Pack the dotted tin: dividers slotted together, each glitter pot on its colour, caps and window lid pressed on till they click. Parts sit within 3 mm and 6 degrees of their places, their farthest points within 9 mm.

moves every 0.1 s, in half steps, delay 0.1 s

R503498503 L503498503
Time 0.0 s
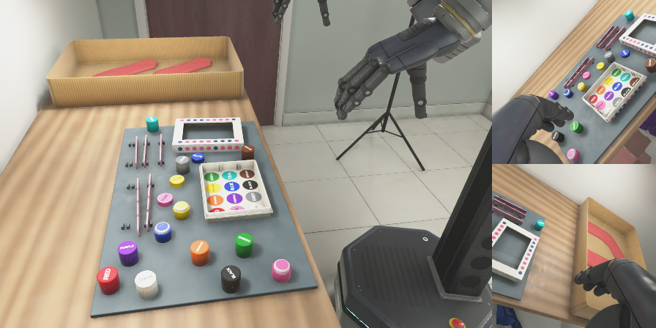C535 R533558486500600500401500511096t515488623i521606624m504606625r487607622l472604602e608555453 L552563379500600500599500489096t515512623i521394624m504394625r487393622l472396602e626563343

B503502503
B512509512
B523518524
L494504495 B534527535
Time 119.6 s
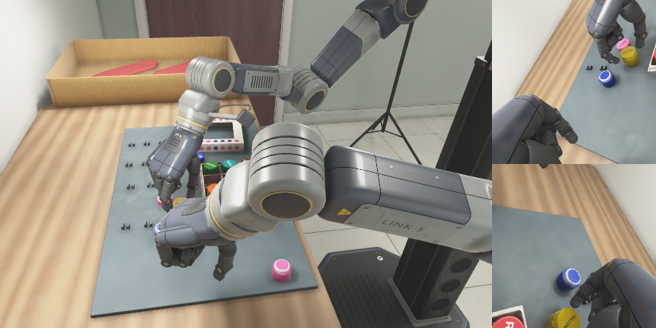C535 R471616385500600500443500418023t515520624i515573625m507544567r490541559l478541554e535591460 L487600335500600501586500450024t515480624i515426625m507456574r490459566l479461560e583569314

R500474500m500499505r500500504l501498504
R490474484m500500502r500500502
R480480470m500500502r500500502l500499503
R480494470m500500502
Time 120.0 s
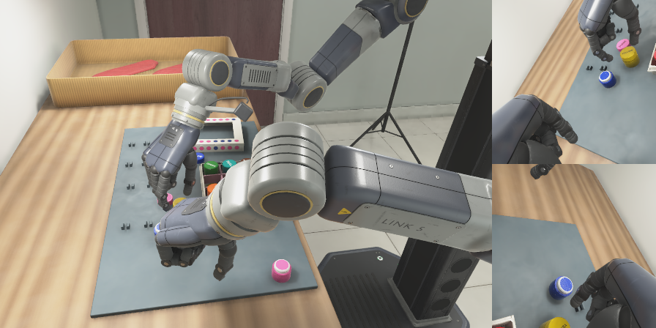C535 R469612382500600500443500418024t515520624i515574625m507544572r490541564l479539558e534588458 L487600335500600501586500450024t515480624i515426625m507456574r490459566l479461560e583569314

R487506481r500500501
R495512493r500500501
R502512501
R505514504
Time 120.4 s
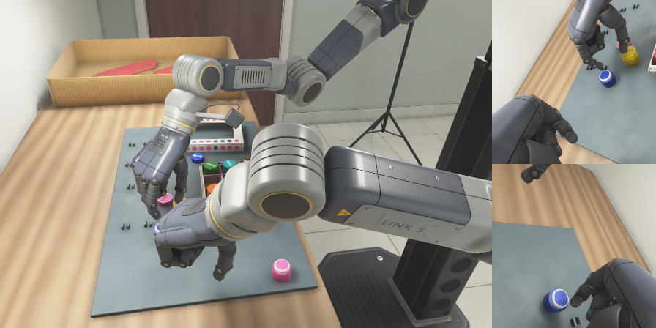C535 R466614378500600500443500418023t515520624i515574625m507544574r490540566l478539559e532583454 L487600335500600501586500450024t515480624i515426625m507456574r490459566l479461560e583569314

R503518505
R505524507
R505528507t500499501
R502530507t501498501
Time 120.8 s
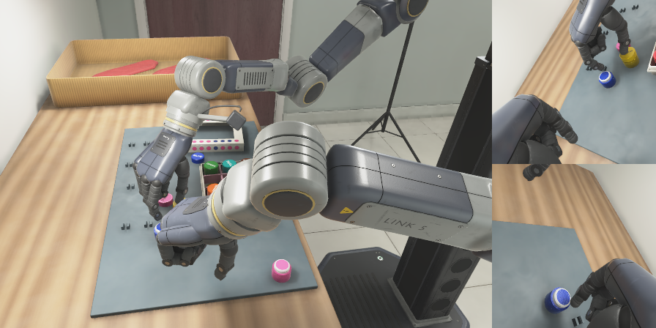C535 R467614378499600500443499418023t514521624i515574625m507544574r490540566l478539559e532584454 L487600335500600501586500450024t515480624i515426625m507456574r490459566l479461560e583568314

hold
R502520504t501497501
R502508504
R500496503
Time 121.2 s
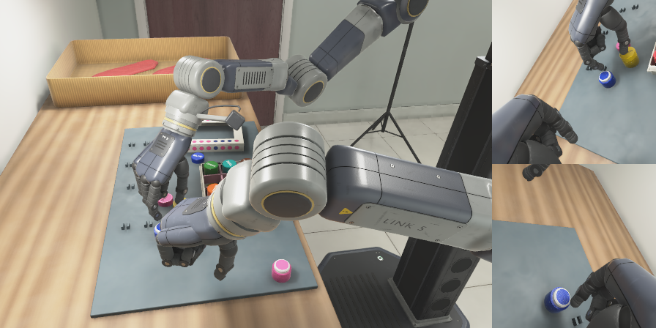C535 R467614378500600500443500418023t515521624i515574625m507544574r490540566l478539559e532583454 L487600335500600501586500450024t515480624i515426625m507456574r490459566l479461560e582569314

R503486505t500497501
R513480516
R521482528t500501500
R523488532
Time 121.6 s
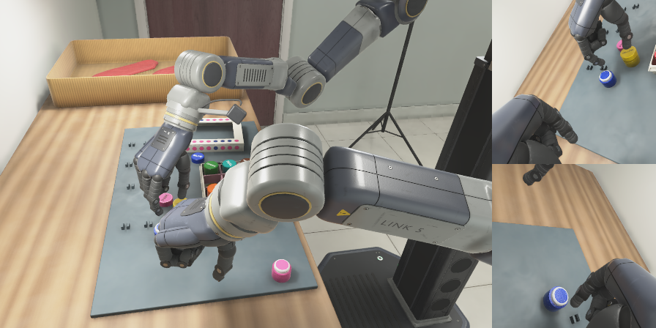C535 R468611380500600500443500418026t515518625i515574625m507544574r490540566l478539559e532584455 L487600335500600501586500450024t515480624i515426625m507456574r490459566l479461560e583569314

R519494527
R511498517
hold
hold
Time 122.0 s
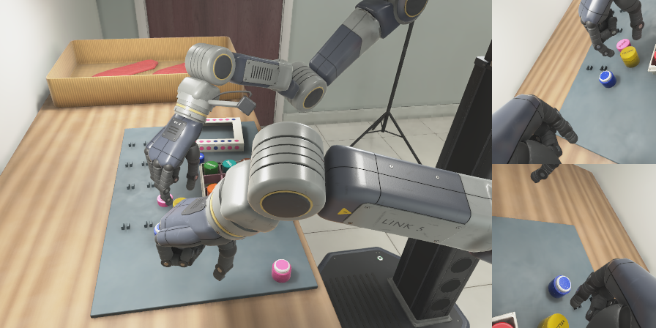C535 R471610385500600500443500418024t515519625i515574625m507544574r490540566l478539559e534589459 L487600335500600501586500450024t515480624i515426625m507456574r490459566l479461560e583569314

hold
R502510501
R500522503
R500528503
R502524501t499505500i500496500
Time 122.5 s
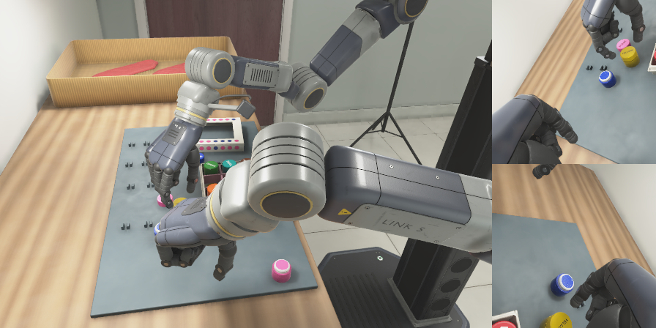C535 R471613385500600500443500418024t515519625i515574625m507544574r490540566l478539559e534590459 L487600335500600501586500450024t515480624i515426625m507456574r490459566l479461560e583569314

R503514503i500495500
R503506503t500505500i501495500
Rt500505500i500495500
Rt500505500i500495500
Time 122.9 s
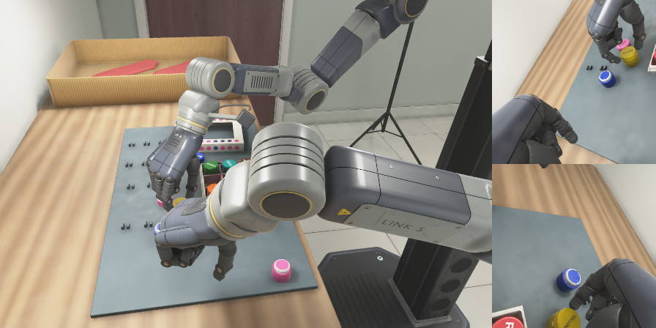C535 R471617385500600500443500418018t515524625i515570625m507544574r490540566l478539559e535591460 L487600335500600501586500450024t515480624i515426625m507456574r490459566l479461560e583569314

Rt500500499i500497500
Rt501504499i501496499
R502496501t501509498i502492498m500500497r500500497l501500498
R502486504t501513497i501489497
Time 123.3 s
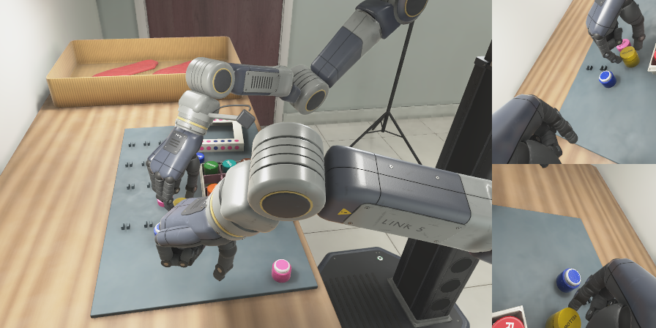C535 R471617385500600500443500418016t515525624i515568626m507544574r490540566l478539559e535591460 L487600335500600501586500450024t515480624i515426625m507456574r490459566l479461560e583569314

R503472505m500500497l501501497
R510456516i501488497m500500497r500500497l501500497
R520446532m500500497
R535456555m500500497r500500497l500500498
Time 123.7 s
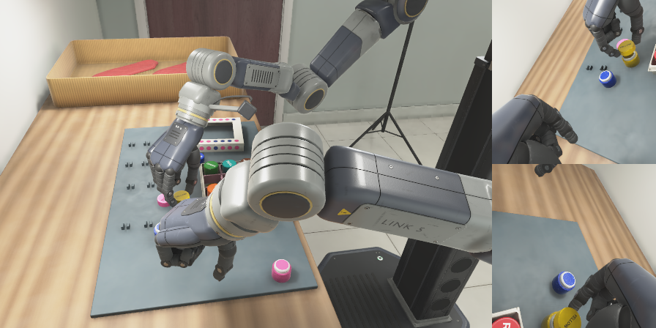C535 R472611386500600500443500418014t515526624i515567625m507544571r490540563l479540556e535590460 L487600335500600501586500450024t515480624i515426625m507456574r490459566l479461560e583569314

R545476571m500500497r500500497l500500498
R546492573
R541502563m500500497r500501497l500501498
R529508543
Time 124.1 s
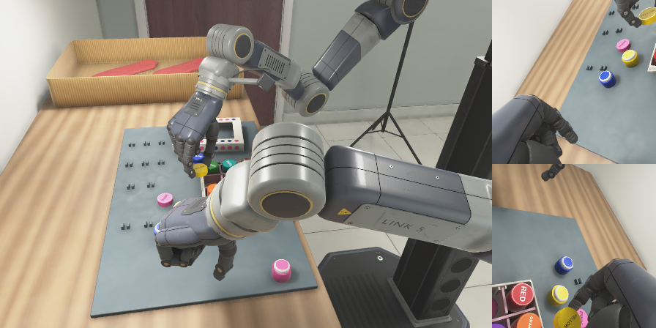C535 R480605399499600500442499418014t515526624i515567625m507544567r491540559l479539554e539597467 L487600335500600501586500450024t515480624i515426625m507456574r490459566l479461560e583569314

R518510525m500500497l500501498
R510506513m500501498r499501498
hold
hold
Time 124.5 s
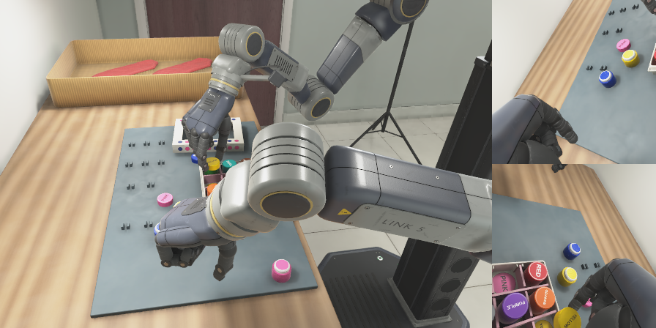C535 R484607405500600500443500418014t515526624i515567625m507544564r490541557l479541552e542601471 L487600335500600501586500450024t515480624i515426625m507456574r490459566l479461560e583569314

Rr500502499l500501499
R500502503
R500512503
R502524504
R503532503
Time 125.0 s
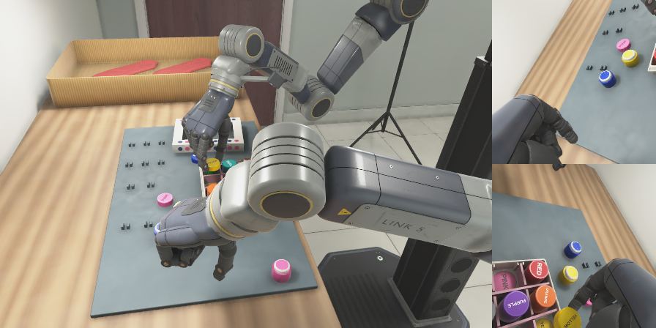C535 R484608405500600500443500418014t515526624i515567625m507545563r490543556l478542551e543602471 L487600335500600501586500450024t515480624i515426625m507456574r490459566l479461560e583569314

R503532503t500509498i501491498
R503522503t500503499i501497499
R500512503t500499500i500501500
Rt500498500i500502500
